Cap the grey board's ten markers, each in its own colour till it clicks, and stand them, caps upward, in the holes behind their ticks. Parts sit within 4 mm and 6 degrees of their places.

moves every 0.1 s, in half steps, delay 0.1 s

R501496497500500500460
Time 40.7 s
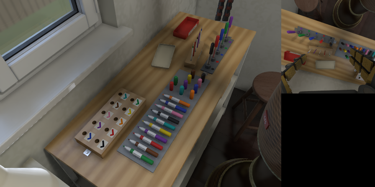C550 R569617454500600500477500403132e603471391

R488506483500482500460
R467522460500456500460
R452534440500438500500
R445536432501434502500
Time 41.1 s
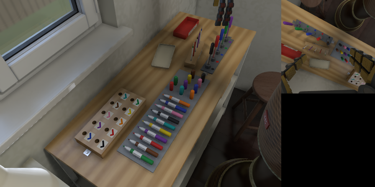C550 R564621449500600500498500400130e601472391

R443538429501434502460
R443540429498434501460
R440542428498434501460
R440544428499434503460
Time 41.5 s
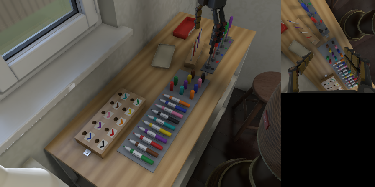C550 R549631432501600500553500415092e589476387

R440544426499434503460
R437544425499434503460
R437544425499434503460
R438544427499434503460
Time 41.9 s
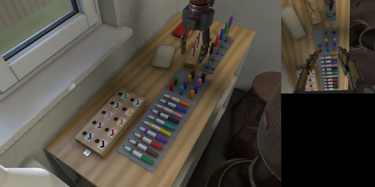C550 R535642416500600500588500452055e576482383

R438544427499434503464
R440546426500434500500
R439546428501434502500
R440546432499434503500
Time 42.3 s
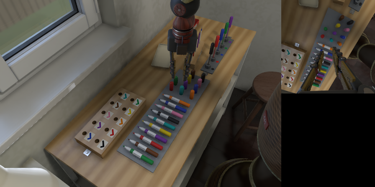C550 R523651402501600501600499494024e566488379

R444544435498434501500
R447542438498434501500
R450542441499434503500
R455540445497434503500
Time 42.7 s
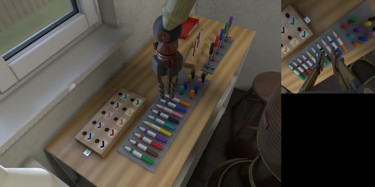C550 R509663386501600501587499549019e552499370

R460538454498434501500
R466536462498436501500
R478524475499452503500
R492508491499478503500
